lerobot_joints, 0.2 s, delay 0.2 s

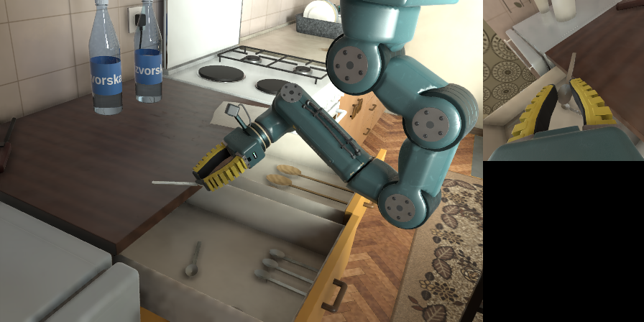R joints 79 -68 58 128 55 -90 123, 193 -190 905, 85 -11 -51, -13 -99 0, 23. Torso joints 226. Base. Camera 646 423 1359, -59 -65 -47, -77 63 9
{"j1.pos": 79.1, "j2.pos": -68.0, "j3.pos": 58.0, "j4.pos": 127.5, "j5.pos": 54.6, "j6.pos": -89.8, "j7.pos": 122.8, "grip.pos": 25, "t1.pos": 225.5, "forward.pos": 0.0, "left.pos": 0.0, "turn_left.pos": 0.0}

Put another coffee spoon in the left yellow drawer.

{"j1.pos": 86.8, "j2.pos": -62.3, "j3.pos": 53.3, "j4.pos": 117.3, "j5.pos": 64.1, "j6.pos": -104.0, "j7.pos": 103.6, "grip.pos": 19, "t1.pos": 225.5, "forward.pos": 0.0, "left.pos": 0.0, "turn_left.pos": 0.0}
